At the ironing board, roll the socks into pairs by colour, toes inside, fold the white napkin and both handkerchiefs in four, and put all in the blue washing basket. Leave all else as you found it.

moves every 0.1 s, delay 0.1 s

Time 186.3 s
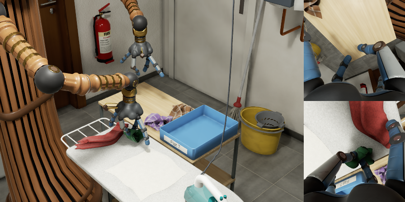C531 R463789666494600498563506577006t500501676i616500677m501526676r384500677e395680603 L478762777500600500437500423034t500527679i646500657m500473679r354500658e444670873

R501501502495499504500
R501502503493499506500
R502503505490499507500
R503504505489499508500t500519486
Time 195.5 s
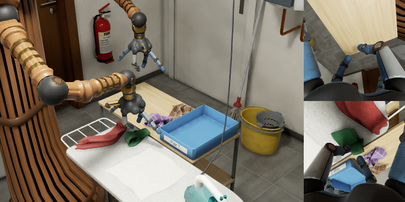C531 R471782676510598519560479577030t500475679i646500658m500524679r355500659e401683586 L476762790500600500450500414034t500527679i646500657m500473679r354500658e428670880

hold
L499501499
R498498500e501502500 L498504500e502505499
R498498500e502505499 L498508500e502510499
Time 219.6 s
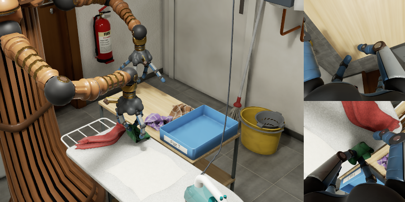C531 R464783665497600501576501565004t500497679i580500679m502520676r420500679e407682583 L476780790500600500450500414034t500527679i646500657m500473679r354500658e428688880

R486512488498500503500
R486510488498500503500
R488508490
R491505493499500501500
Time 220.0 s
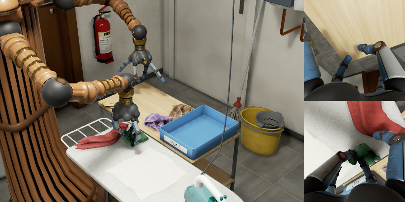C531 R459788660494600499576506565004t500497679i580500679m502520676r420500679e404683581 L477780790500600500450500414034t500527679i646500657m500473679r354500658e428687880

R493503495499500501500
hold
hold
hold
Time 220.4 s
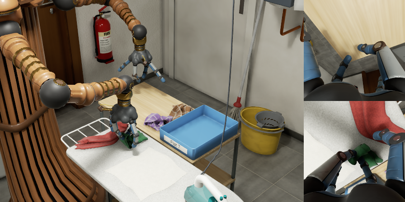C531 R457788659493600498576507565004t500497679i580500679m502520676r420500679e404683581 L477780790500600500450500414034t500527679i646500657m500473679r354500658e428687880

hold
R499500500499500501500
R500501501498500503500
R501502502495499506500
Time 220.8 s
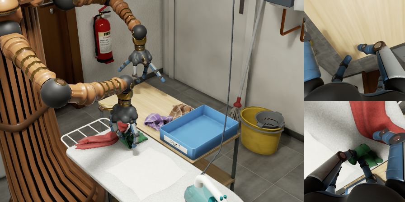C531 R457789659491599496576510565004t500497679i580500679m502520676r420500679e406683582 L476780790500600500450500414034t500527679i646500657m500473679r354500658e428687880

R502503504492499509500
R503505505491500510500
R504506505490500511500e534500535
R504506505489499512500
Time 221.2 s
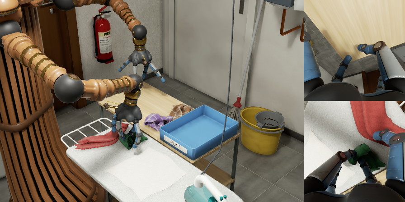C531 R458791660475596484572529563004t500496679i580500679m502520676r420500679e419683594 L477780790500600500450500414034t500527679i646500657m500473679r354500658e428687880

R505505505489499512500
R505506506489499512500
R506506506489499512500
R505506505489499511500
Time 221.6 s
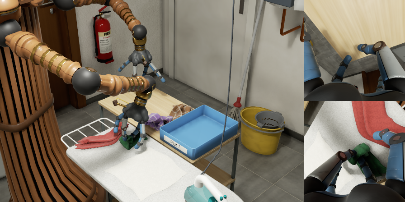C531 R461793662458585469563552557004t500496679i580500679m502519675r420500679e431686612 L477780790500600500450500414034t500527679i646500657m500473679r354500658e428687880

R504506505491499509500
R502504503494500506500
R501501501497500503500
hold
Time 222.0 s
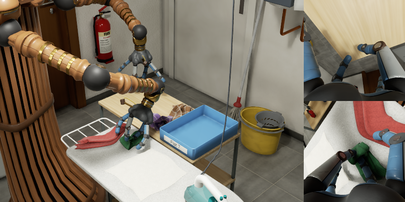C531 R462795664449577461557564552004t500496679i580500679m502519675r420500679e436690624 L477780790500600500450500414034t500527679i646500657m500473679r354500658e428687880

R499500500499499500500
hold
hold
R499500500501500498500t500507492i530500498m498498504r470500498
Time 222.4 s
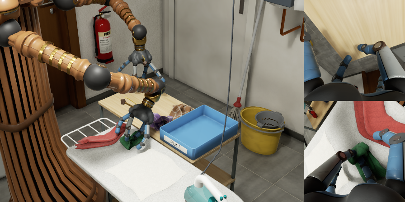C531 R462795664449576460556565552004t500496679i580500679m502519675r420500679e437690625 L476780790500600500450500414034t500527679i646500657m500473679r354500658e428687880

R500500500503500497500t500479498i560500483m498504505r439500483
R501500501505501495500t500471499i557500481m497507504r442500481e498495491
R502500502506501493500t500467502m498507502r465500483
R502499502508500491500t500487503i514500490m499505501r486500489
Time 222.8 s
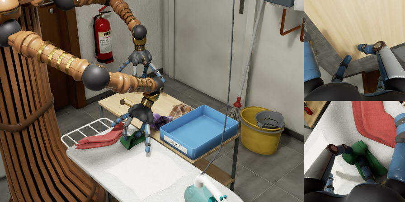C531 R464796665455582465561557555036t500469678i640500663m499524680r359500662e435688620 L477780790500600500450500414034t500527679i646500657m500473679r354500658e428688880

R502499501509500489500t500488505i506500495m501494497
R501500501510501489500t500467504i499500501m501473490r501500500
R500500501510501489500t500498501i502500498m501500499r498500498
R500500501510501489500t500521496
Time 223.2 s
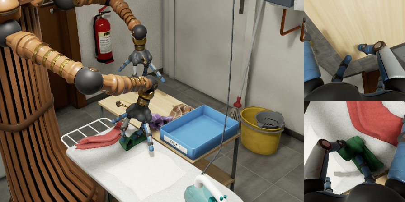C531 R465796666469592477569538561047t500444684i643500660m500510675r357500659e428687608 L476780790500600500450500414034t500527679i646500657m500473679r354500658e428687880

R500499501510501489500
R499499500510500489500e479500473
R499499499510500489500
R498499498510501489500
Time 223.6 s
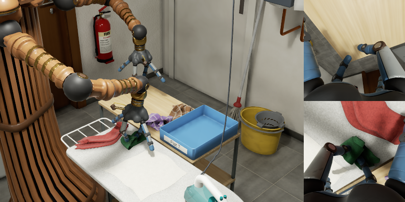C531 R466796667486599491574517565031t500475679i646500657m500525679r354500657e419687596 L477780790500600500450500414034t500527679i646500657m500473679r354500658e428688880

R497499498510501489500
R497498498510501489500
R497498498510500489500e470506476
R497497498510500489500
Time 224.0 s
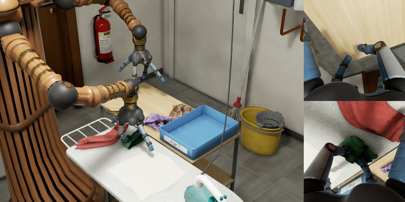C531 R466796667502600506576494565031t500475679i646500657m500525679r354500657e406689584 L476780790500600500450500414034t500527679i646500657m500473679r354500658e428688880

R496497498511501489500
R496497497511501489500t500501499
R496497497510500489500
R496496497509500489500
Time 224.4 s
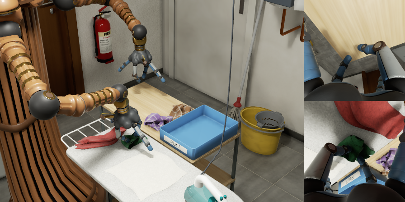C531 R466794667519596521573472562030t500476678i646500657m500525679r354500657e389694576 L476780790500600500450500414034t500527679i646500657m500473679r354500658e428688880

R496496497507501491500e470508488
R496497498505501494500
R497499499504500496500
Rt500499501
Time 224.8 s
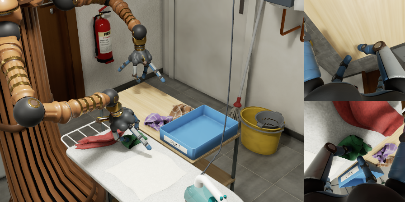C531 R465793666529592528570460559030t500476678i646500657m500525679r354500657e379697572 L476780790500600500450500414034t500527679i646500657m500473679r354500658e428687880

hold
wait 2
R498499499
R497499498499499501500
R495499498499498501500
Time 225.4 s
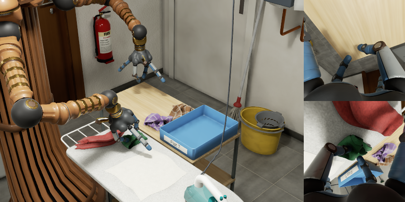C531 R465793666529591529570460559031t500475679i646500657m500525679r354500657e378697572 L477780790500600500450500414034t500527679i646500657m500473679r354500658e428687880

R494499498499497501500
R493499497498497502500
R492498496498497503500
R493499495497497504500
